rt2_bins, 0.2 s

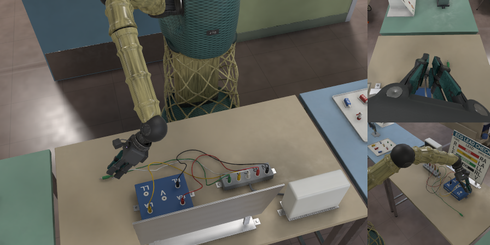R 869 -527 175, 5 -65 -75, -96 17 -21, 11. Camera 1608 -418 1275, -63 12 -77, 21 98 -3

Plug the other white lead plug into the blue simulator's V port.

0 137 145 142 165 117 110 254
